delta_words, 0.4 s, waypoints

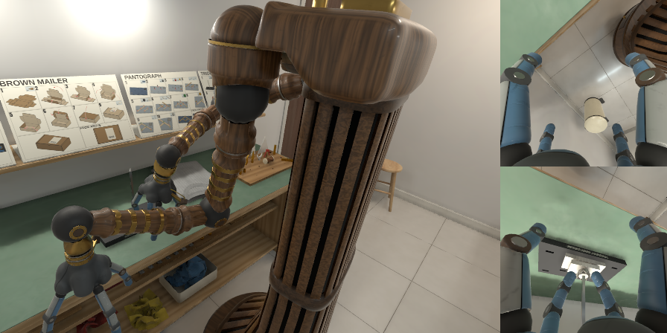R -319 687 902, -30 95 13, -89 -22 -40, 118, tips 0 -102 181, 116 0 176, 0 36 182, -37 0 182. L -361 724 516, 0 100 0, 56 0 83, 195, tips 0 110 179, 110 0 179, 0 -110 179, -110 0 179. Base. Camera 791, 4 45 89, 100 -10 0

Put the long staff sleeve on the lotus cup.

R right 17 up 1 away 26 close 52t500544504i477500508m500488497r511500497 L right 0 tipaway 0 B500500500
